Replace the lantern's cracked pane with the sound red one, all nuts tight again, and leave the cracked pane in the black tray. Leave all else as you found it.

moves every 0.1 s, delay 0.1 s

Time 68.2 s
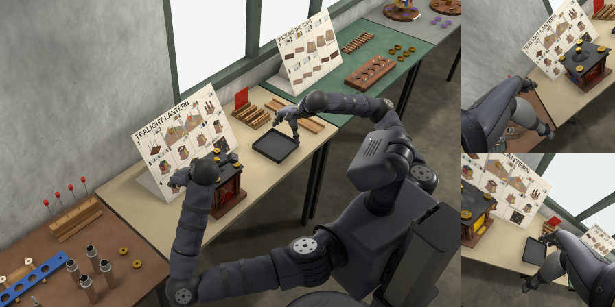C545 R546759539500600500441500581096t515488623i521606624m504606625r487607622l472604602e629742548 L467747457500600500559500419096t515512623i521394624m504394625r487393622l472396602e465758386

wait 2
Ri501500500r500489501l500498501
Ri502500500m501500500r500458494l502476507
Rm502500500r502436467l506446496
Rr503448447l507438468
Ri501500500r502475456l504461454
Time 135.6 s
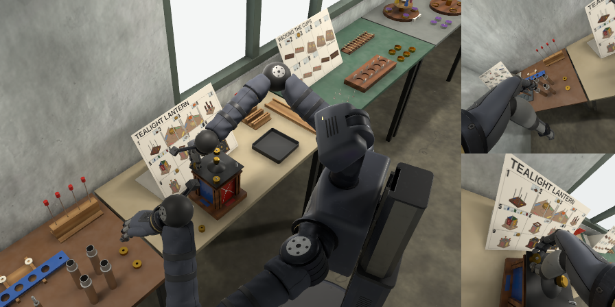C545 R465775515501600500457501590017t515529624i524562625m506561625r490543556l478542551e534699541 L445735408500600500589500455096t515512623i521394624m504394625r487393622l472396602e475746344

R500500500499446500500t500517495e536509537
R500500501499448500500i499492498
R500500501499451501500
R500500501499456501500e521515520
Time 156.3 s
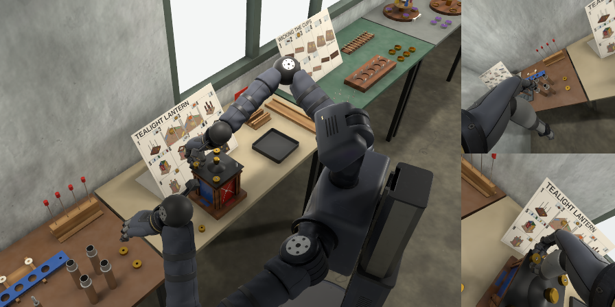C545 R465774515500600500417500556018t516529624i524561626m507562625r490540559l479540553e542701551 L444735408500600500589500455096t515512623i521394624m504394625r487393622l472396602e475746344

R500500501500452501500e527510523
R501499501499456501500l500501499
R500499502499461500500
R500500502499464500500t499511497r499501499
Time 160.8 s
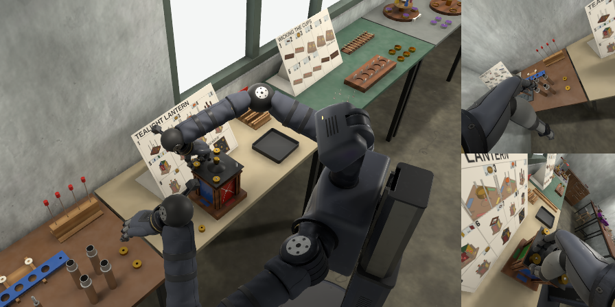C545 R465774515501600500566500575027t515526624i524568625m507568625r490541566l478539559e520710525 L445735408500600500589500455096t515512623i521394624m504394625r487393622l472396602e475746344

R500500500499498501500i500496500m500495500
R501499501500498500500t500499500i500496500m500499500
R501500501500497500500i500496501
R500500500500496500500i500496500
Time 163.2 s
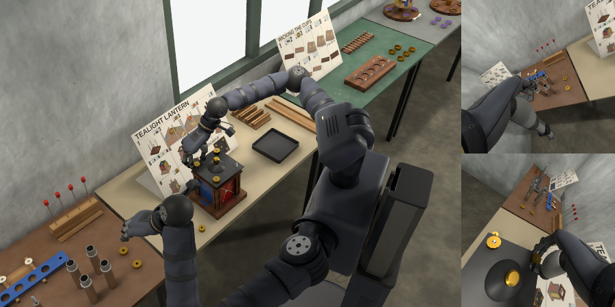C545 R466774514500600501423501436016t516530624i524560626m507562625r490543556l478542551e554720566 L445735408500600500589500455096t515512623i521394624m504394625r487393622l472396602e475746344

R499500503499453500500
R499500502499460499500
R499499501499470499500
R499499501499484499500
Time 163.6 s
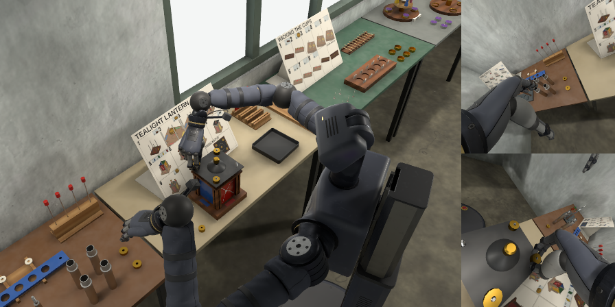C545 R466774515500600500475500403016t516530624i524560626m507563625r490543556l478542551e545735561 L445735408500600500589500455096t515512623i521394624m504394625r487393622l472396602e475746345

hold
hold
Rt498510497m499494498
R499500501500503500500t499505499i499497499m500497499
R499500501500508500500t500499500i500501500m501500500
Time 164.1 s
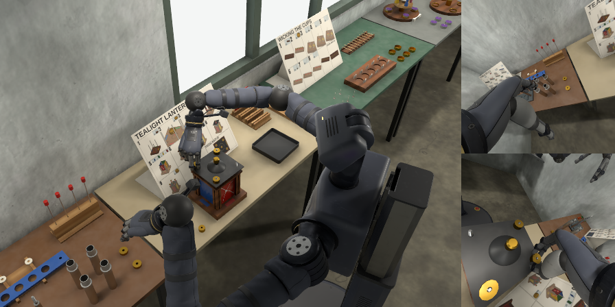C545 R466774515500600500484500401016t516530624i524560626m506563625r490543556l478542551e541736559 L445735408500600500589500455096t515512623i521394624m504394625r487393622l472396602e475746345

R499500501500518499500t500498500i500502500m500502500
R499500501500527499500t500497500i500503500m500503500
R500500501500537500500t500497500i500504500m500504500e525489516
R500499501499544500500t500497500m500504500e528480516
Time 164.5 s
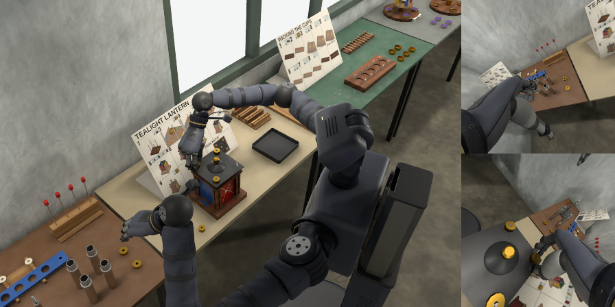C545 R465774515500600501455501411022t516527625i524564626m507565625r490543556l478542551e546735562 L444735408500600500589500455096t515512623i521394624m504394625r487393622l472396602e475746345

R501499500499545500500i500502500m500501500
R501500500500543500500t500499500i500504500r500499502l500499501
R500501499500541500500i500503500r500499504l501498503e507479501
R499500499499541500500i500501500m499500500l501498505e500474496
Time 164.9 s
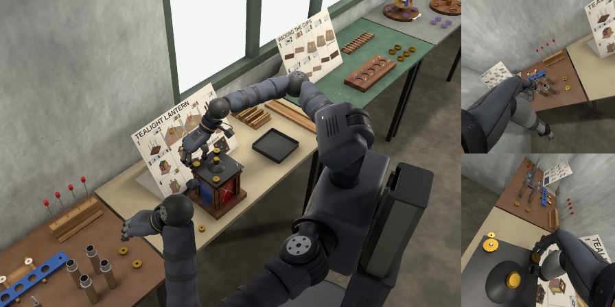C545 R466774515500600500410500456027t516525625i524568626m507567625r490542557l478541552e555727567 L445735408500600500589500455096t515512623i521394624m504394625r487393622l472396602e475746344

R500499500500540500500t499501500i500500499r500499506
R500499500500542500500
R500500500500547500500r500500503l500500502e478486484
R499500500500551500500r500500502l500500502
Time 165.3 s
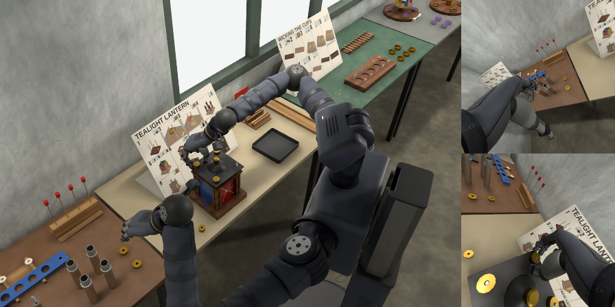C545 R466774515500600499401500517027t515526625i524568625m506567625r490541563l479539556e553718564 L445735408500600500589500455096t515512623i521394624m504394625r487393622l472396602e475746344

R499500500500553500500r500500502e464489471
R500500499501554499500l500500502
R500500499501555499500i500499500r500500502e462495464
R500500499500555499500l501500501e465497463
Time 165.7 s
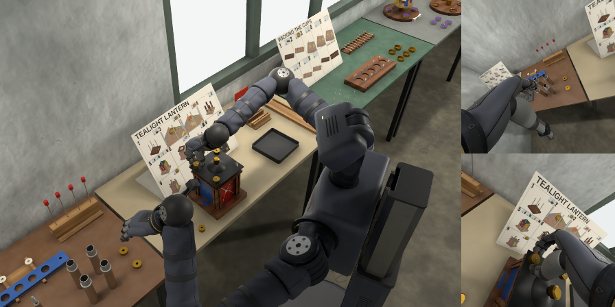C545 R465774515499600499442500581027t515526625i524568625m506567625r490541565l478539559e539713554 L445735408500600500589500455096t515512623i521394624m504394625r487393622l472396602e475746344

R501500500500554499500e469494461
R501501499500554498500e473493460
R501500499500554498500e477490459
R501500499500550499500e482490462
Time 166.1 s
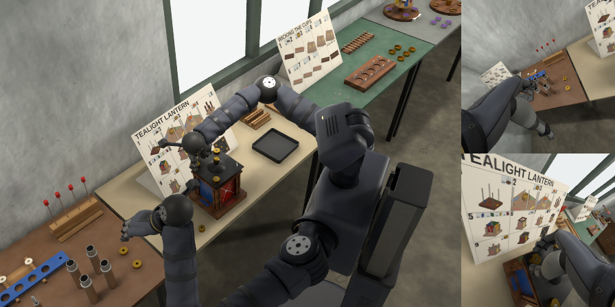C545 R465774515500600500519500598027t515526625i524567625m506567625r490541566l479539559e526711538 L445735408500600500589500455096t515512623i521394624m504394625r487393622l472396602e475746344

R500499500500540500500e487496473
R500499500500527500500
R501500500500513500500
hold
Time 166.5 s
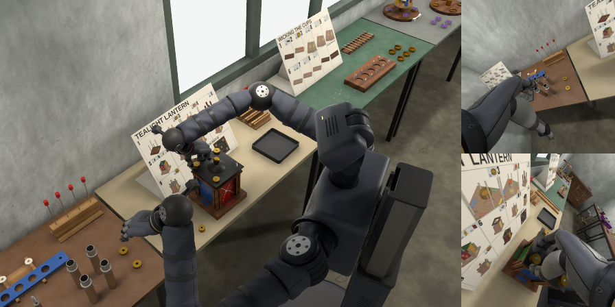C545 R465774515500600500565500576027t515526625i524567625m506567625r490541566l479539559e520709526 L444735408500600500589500455096t515512623i521394624m504394625r487393622l472396602e475746344

hold
R500500500t500503500i500499500m500497500
Rt500506500i500496500m500495500
R500500501499498500500m500495500
R500500501500497500500t500501500i500496501m500495500
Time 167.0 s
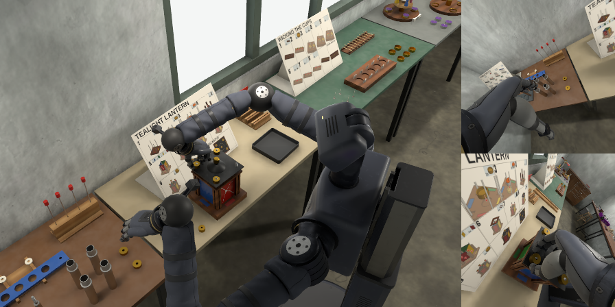C545 R465774515500600500566500575023t515528625i524566625m506565625r490541566l479539559e520710526 L445735408500600500589500455096t515512623i521394624m504394625r487393622l472396602e475746344

R500500501500496500500i500496500m500495500
R500500500500494500500i500495500m501500500
R500500500500486500500i499494499m500501499
R500500500500476500500t501506499i499498500m500497499
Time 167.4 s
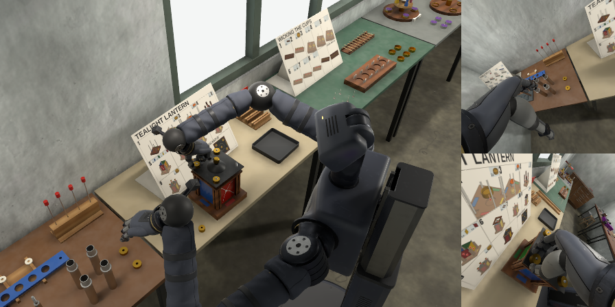C545 R465774515500600500561500579019t514527625i524562626m506561626r490541566l479539559e520709527 L445735408500600500589500455096t515512623i521394624m504394625r487393622l472396602e475746344

R500500500500463500500t501511498i499497499m500493498r500500498l500500499e514484514
R500499500500452500500t501512497r500500497l500500497
R501499500500447500500i499496498m500493497
R500500500500447500500t500513496i499495498r500500497e528488531
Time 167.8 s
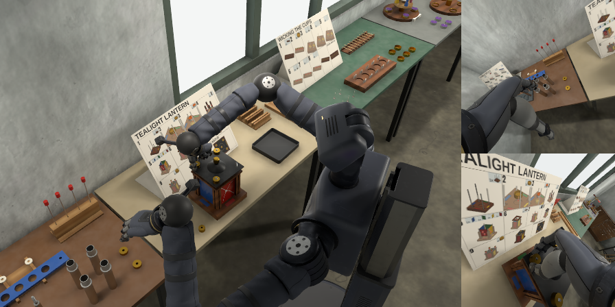C545 R465774515500600500513500599017t516529625i524561626m506561626r490541565l479539558e526703533 L445735408500600500589500455096t515512623i521394624m504394625r487393622l472396602e475746344

R500500501500447500500t499513496i499494498m499492497r500500497l501501498
R501499500500446500500t498514496l501501498e534497536
R501499500499446500500r500500497l501501498
R501499501499447500500l500500498e536509536
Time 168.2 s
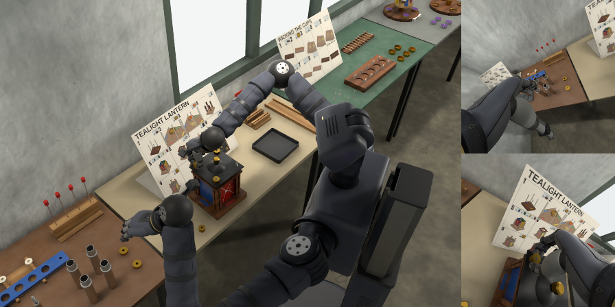C545 R465774515501600500446500584016t516529625i524561625m506561625r490541562l479540556e538700547 L445735408500600500589500455096t515512623i521394624m504394625r487393622l472396602e475746344

R501499501499450501500r500501497l500500498
R501500501499452501500e528510523
R500499501499456500500t498513496r500501497l500501498
R500499501499461500500
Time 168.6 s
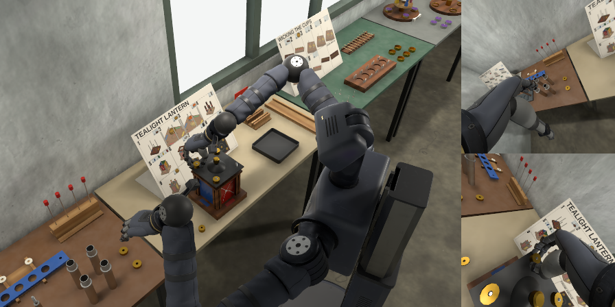C545 R465774515500600500401500513016t516530624i524561625m505561626r490541558l479540553e552705559 L444735408500600500589500455096t515512623i521394624m504394625r487393622l472396602e475746344

R500499501499464500500
R500499501499464500500t498513496r500501499l500501499e503530512
R500499501499463500500e496543510
R500499501499461500500e489551505
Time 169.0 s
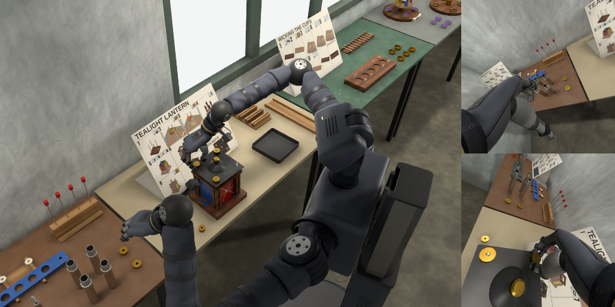C545 R465774515500600501410500457016t516530624i524561625m505561626r490542556l478541551e555714565 L444735408500600500589500455096t515512623i521394624m504394625r487393622l472396602e475746344

R500499502499456500500e479554496
R500499502499451499500
R500500501499456499500
R500499500499467499500t497511497m500491496
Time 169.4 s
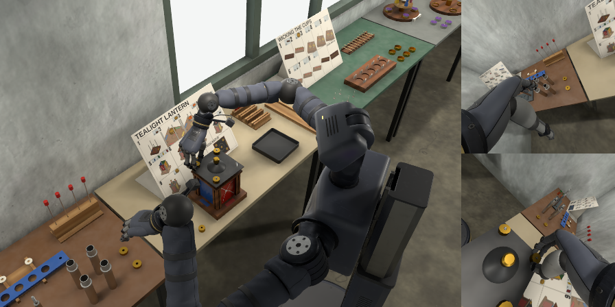C545 R466774515500600500454500411016t515531624i524562626m505562626r490542556l478542551e548733564 L445735408500600500589500455096t515512623i521394624m504394625r487393622l472396602e475745344

R500499500499481499500
hold
hold
R500499501500503499500t498510497i499495498m500493497
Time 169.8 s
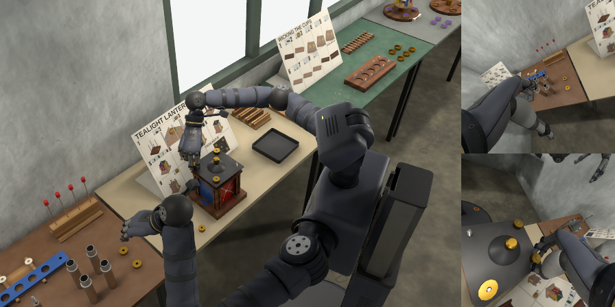C545 R466774515499600499484499401016t515530624i524561626m505561626r490542556l478542551e541736559 L444735408500600500589500455096t515512623i521394624m504394625r487393622l472396602e475745344

R500499501500508499500t499504499i500498499m500497499
R500500501500517500500t500499500i500501500m500501500
R500500501500527500500t501498500i500502500m500502500
R500500501500537499500t501497500i499503500m500503500e523490515
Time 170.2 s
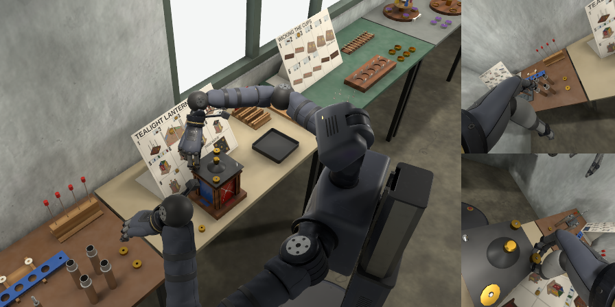C545 R465774515500600500472500404017t514530624i525562625m505562626r490542556l478542551e544736561 L444735408500600500589500455096t515512623i521394624m504394625r487393622l472396602e475745344

R500500501500544499500t500496500i499504500m500504500e524479514
R500499500500545500500t500497500i499505500m500505500r500498503l500499501
R501499499500543501500r500498506l501498505
R501500499499541500500i500501500m501501499r500498506l500498504e508477501
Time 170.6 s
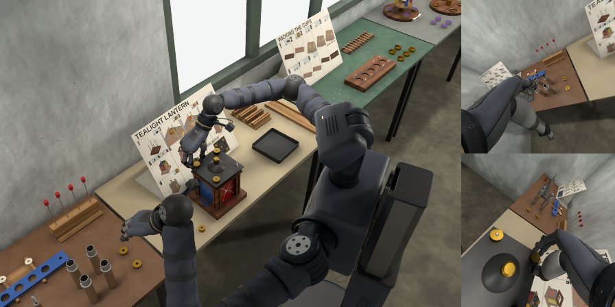C545 R465774515500600501423501437026t515526624i524567626m506567626r490542556l478542551e554729567 L445735408500600500589500455096t515512623i521394624m504394625r487393622l472396602e475745344

R500500499499541500500r500500503l501498506e500475496
R500500500500541500500r500500502
R500500499500542500500r500500502l501499504e486483489
R500500500500547500500
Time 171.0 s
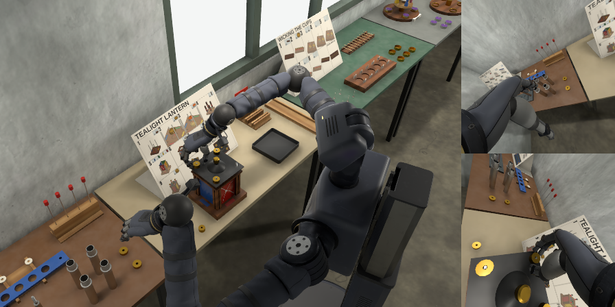C545 R466774515500600500400500492028t515525624i524568626m506568625r490540562l479539557e554720566 L445735408500600500589500455096t515512623i521394624m504394625r487393622l472396602e475746344

R499500500500551500500r500500502e470485477
R499500500500553499500r500500502
R499500500501554499500
R500500499501554499500e462496464
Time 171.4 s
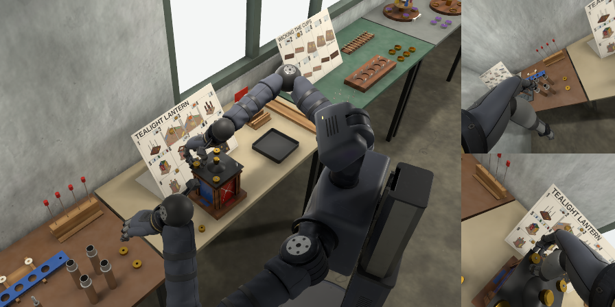C545 R465774515499600499415500552028t515525624i524568626m506568625r490540564l479539559e543714557 L445735408500600500589500455096t515512623i521394624m504394625r487393622l472396602e475746344

R501500499500554499500e465495462
R501500499500554499500e469493461
R501500499500555498500e472494460
R500500499500555498500e477491459
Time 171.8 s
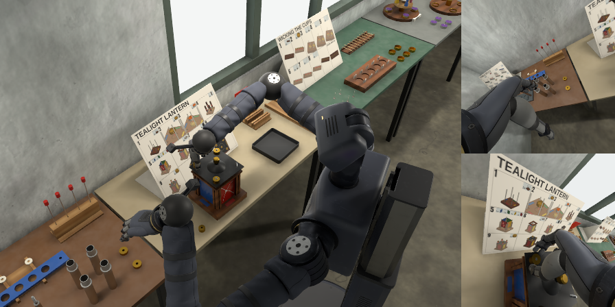C545 R465774515499600499488500599028t515525624i524568626m506568625r490540566l479539559e529712542 L445735408500600500589500455096t515512623i521394624m504394625r487393622l472396602e475746344

R500500499500550499500e482490462
R500499500500540500500e487496473
R501499500500527500500
R501500500500513499500
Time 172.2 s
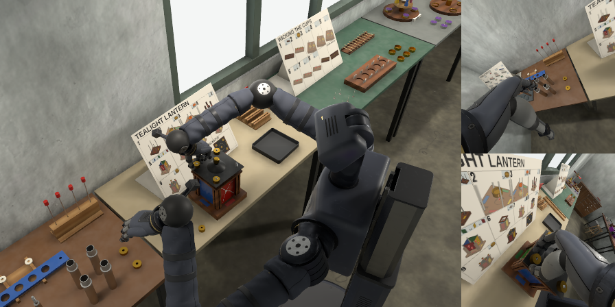C545 R465774515499600500557500582028t515525624i524568626m506568625r490540566l479539559e521708527 L444735408500600500589500455096t515512623i521394624m504394625r487393622l472396602e475746344

hold
hold
Rt500503500i500497500m500498500
R500500500500499501500t500505500i500494500m500495500
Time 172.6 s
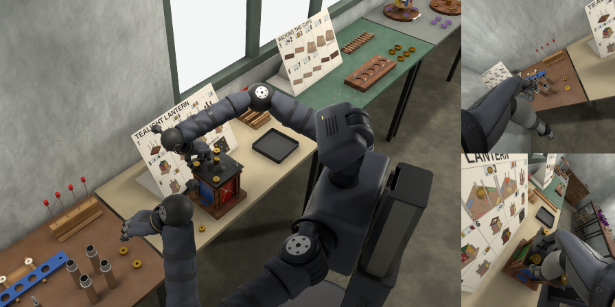C545 R465774515500600500566500575028t515525624i524568626m506568625r490540566l479539559e520710526 L444735408500600500589500455096t515512623i521394624m504394625r487393622l472396602e475746344

R500500501500498500500t500505500
R500499501500497500500t500505500i500494500m500495500
R501500500500496500500t500500499i500494500m500495500
R501500500500493500500i500496500m499500500
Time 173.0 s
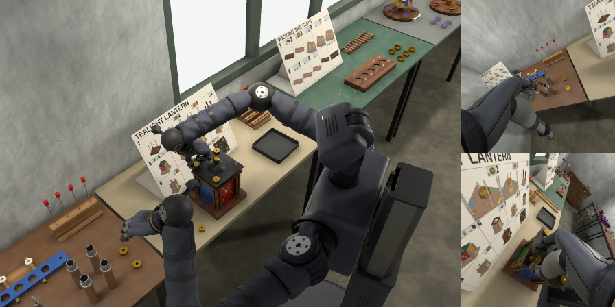C545 R465774515500600500564500577020t515528625i524562626m506563625r490540566l479539559e520710526 L444735408500600500589500455096t515512623i521394624m504394625r487393622l472396602e475746344

R500500500500486500500t500507498i499497499m500498499
R500500500500476500500t501514497i499496498m500497498r500500498l500501498
R500500500500462500500t501515497m500496498r500500497l501500497e515484515
R500499501500450500500t500511498l501500497
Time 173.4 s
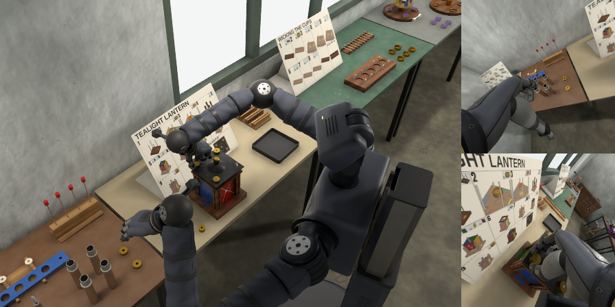C545 R465774515500600500546500589018t515528624i524561626m506562625r490540565l479539559e522707528 L444735408500600500589500455096t515512623i521394624m504394625r487393622l472396602e475746344

R501499501500444500500i499494498r500500497l501500497e527483530
R501500501499442500500t500512497m500495498r500500497
R501500501499442500500t500514496i498493498l500500498e534493538
R501500501500442501500r500500497l500500498
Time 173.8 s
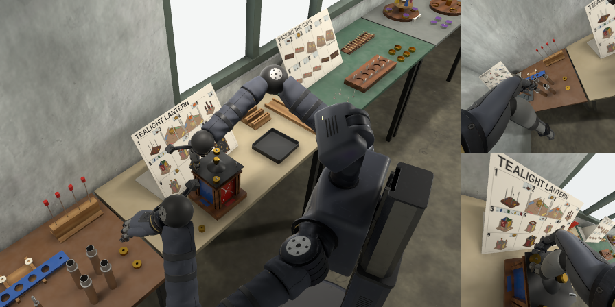C545 R465774515501600500469500595018t515529625i524561626m506562625r490540561l479539555e532701540 L444735408500600500589500455096t515512623i521394624m504394625r487393622l472396602e475746344

R501500501500442501500l500500498e538507539
R500500501499444500500i499492497r500501497l500501498
R500500502499450500500e531511527
R500500502499456501500e524508519
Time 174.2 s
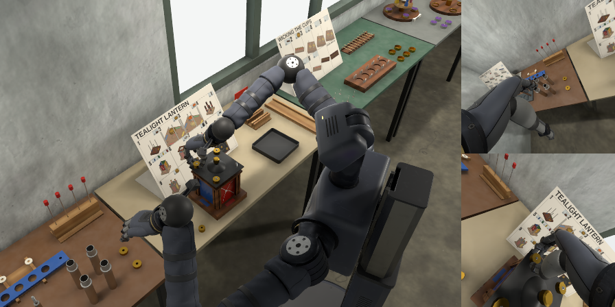C545 R465774515501600500408501538017t516530624i524562626m506562625r491540558l479539553e548703556 L445735408500600500589500455096t515512623i521394624m504394625r487393622l472396602e475746344

R500499501500460501500r499501499l500501499
R500499502499463501500
R500499502499464500500
R499499501499464500500m500494498r500501499l500501499e500540512
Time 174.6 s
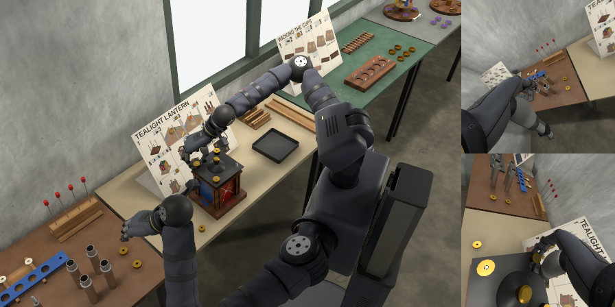C545 R466774515500600501403500478017t515530624i524562626m506562625r490541557l479541552e555708563 L444735408500600500589500455096t515512623i521394624m504394625r487393622l472396602e475746344

R499499501499462500500e492554509
R499499502499459500500e486556502
R499499501499459500500e480551494
R500500501499464500500
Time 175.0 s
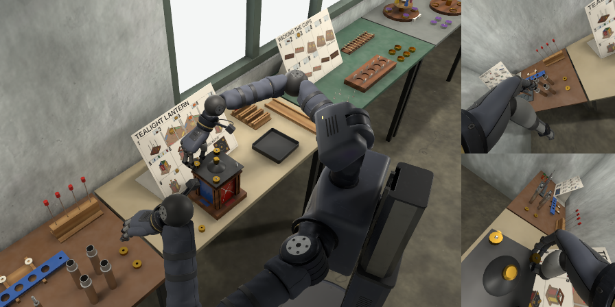C545 R465774515500600501430500428017t516530624i525562626m507562625r490542556l478542551e553728566 L445734408500600500589500455096t515512623i521394624m504394625r487393622l472396602e475746344

R500500501499473499500
R500499500499486499500
hold
hold
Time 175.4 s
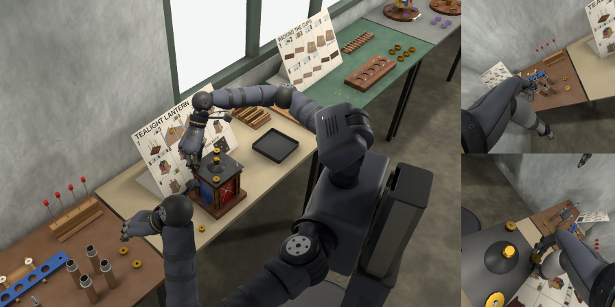C545 R465774515499600500464500407017t516530624i525562626m507562625r490542556l478542551e546736562 L444735408500600500589500455096t515512623i521394624m504394625r487393622l472396602e475746344

hold
R500500501500503500500t499508498i499494498m500497498r500501500
R500500501500507500500t500502500i500499500m500499500r500501500
R500499501500516500500t500499500i500501500m500501500r500499500
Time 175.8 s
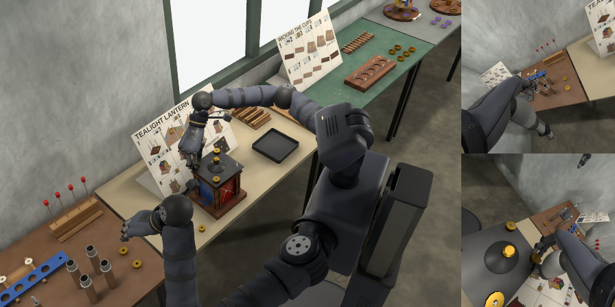C545 R465774515500600500463500407017t516530624i525562626m507562625r490542556l478542551e546736562 L444735408500600500589500455096t515512623i521394624m504394625r487393622l472396602e475746344

R500500501500526500500t500498500i500502500m500502500r500499500
R500500500500536500500t500497500i500503500m500503500
R501500500500542500500t500497500i500504500m500503500
R501499499500544500500
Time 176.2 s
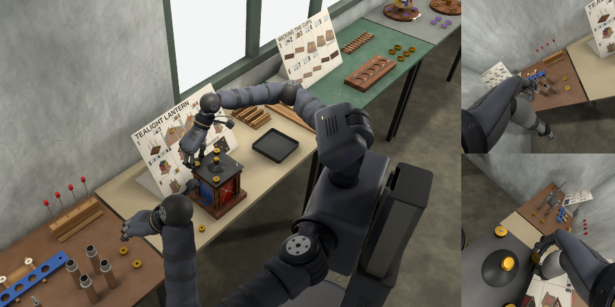C545 R465774515500600500432500427022t515528624i525565626m507565625r490542556l478542551e552734566 L444735408500600500589500455096t515512623i521394624m504394625r487393622l472396602e475746344

R501500499500543500500t500499500m500502500r500499502l500499502
R500500499499543500500i499501500r500499506l500499503
R499500500499545500500l501497504
R499500500500548500500l501499505
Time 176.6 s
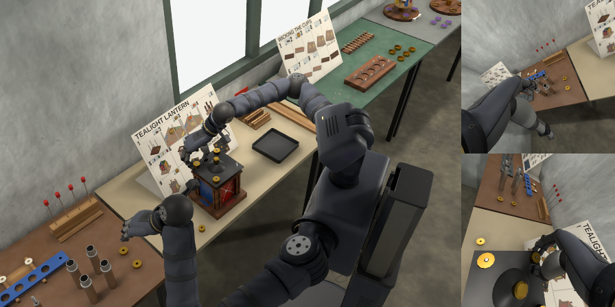C545 R466774515500600500403500475027t515526624i525568626m507567625r490541557l478541552e555728567 L445735408500600500589500455096t515512623i521394624m504394625r487393622l472396602e475746344

R499499500500550500500r500500502
R500500499500551499500r500500502l500500503
R500500499501552499500r500500502
R500500500501552499500r500500502l500500502e462493467
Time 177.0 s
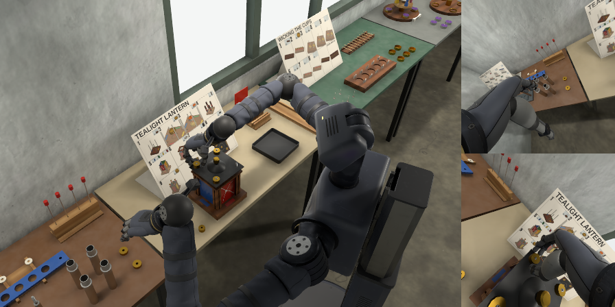C545 R465774515499600499410500544027t515526624i524568626m507567625r490541562l479540557e544725561 L445735408500600500589500455096t515512623i521394624m504394625r487393622l472396602e475746344

R500500500500552499500r500500502e466481464
R500500499500549499500l500500501e471471462
R501499499501541499500r500500501e478471465
R501499500501531499500e485480473
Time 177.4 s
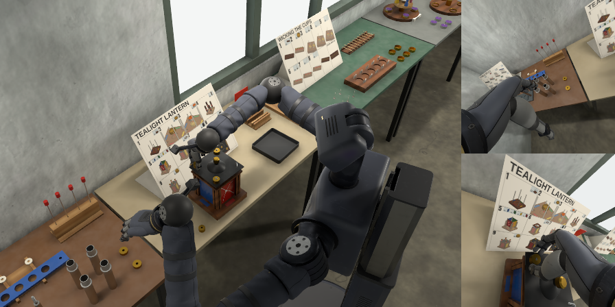C545 R465774515499600499474501596027t515526625i524568626m507567625r490541565l479539559e530718546 L444735408500600500589500455096t515512623i521394624m504394625r487393622l472396602e475746344

R500499500500516499500
hold
hold
R501501500500500500500
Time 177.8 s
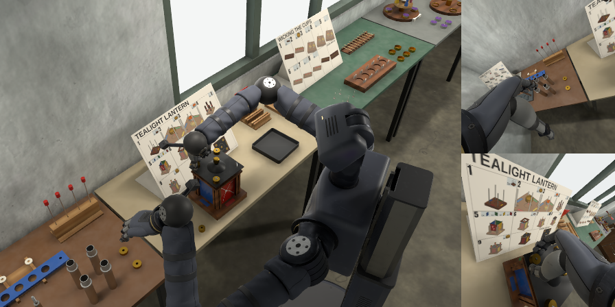C545 R465774515500600500502500600027t515526625i524568626m507567625r490541565l478539559e526713539 L444735408500600500589500455096t515512623i521394624m504394625r487393622l472396602e475746344

hold
R500500500
Rt500506500i500493500m500495500
hold
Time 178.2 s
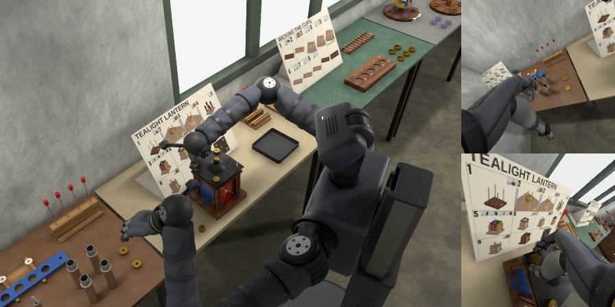C545 R465774515500600500502500600027t515526625i524568626m507567625r490541565l478539559e526713539 L444735408500600500589500455096t515512623i521394624m504394625r487393622l472396602e475746344

R501500500500499500500i500493500m500494500
R501500500500498500500t500500499i500493500m500494500
R500500501500498500500t500503499i499497499m500498499
R500500500500496500500t500509498i499496498m499497498r500500499l501500499
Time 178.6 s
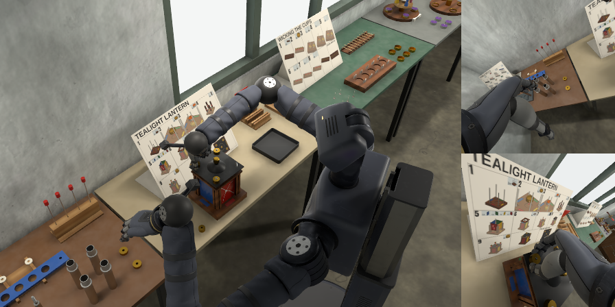C545 R465774515500600500500500600019t515528625i524561627m507562626r490541565l478539559e527713540 L444735408500600500589500455096t515512623i521394624m504394625r487393622l472396602e475746344

R500500499500493500500t501515496i499495497m499496497r500500497l501500497e504494502
R500500500500485500500t501516496i499494498m499495498e509484504
R501499500500475500500r500500497
R501499501499461500500t500514496m500494498r500500497l500500498
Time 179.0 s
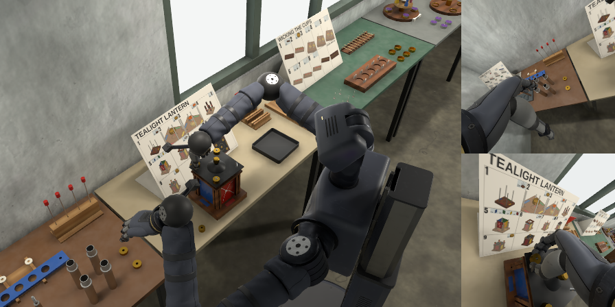C545 R465774515500600500488500599017t516530624i524560625m506562625r490540563l479539557e529710541 L444735408500600500589500455096t515512623i521394624m504394625r487393622l472396602e475746344

R500500501499450500500i499493497l500500498
R501500501500444501500t499513496r500500497l501501498
R501500501500443501500i499493498r500500497l501501498e539508536
R501499501500446500500
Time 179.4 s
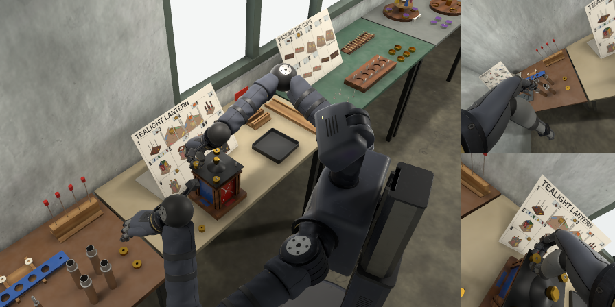C545 R465774515500600500421500561016t516530624i524561625m506562625r491540560l479540554e540710553 L445735408500600500589500455096t515512623i521394624m504394625r487393622l472396602e475746344

R501499501500448500500r499501498l500500498
R500500501499453501500
R500500501499458501500e517513513
R500499501499460500500r500501499l500501499
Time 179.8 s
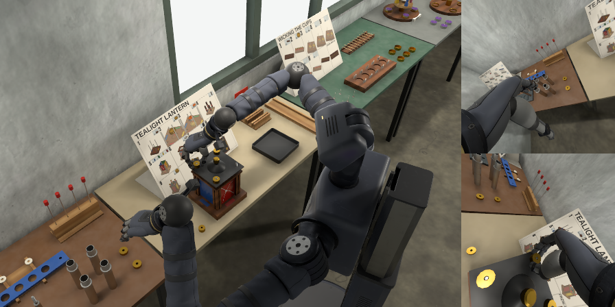C545 R466774515500600500400500492016t516530624i524561626m506562625r490541557l479540552e553715564 L445735408500600500589500455096t515512623i521394624m504394625r487393622l472396602e475746344

R500500501499461500500
R499500501499461500500e497531504
R499499501499460500500m500493497r500501499l500501499e487545499
R500500501499455500500e478548492
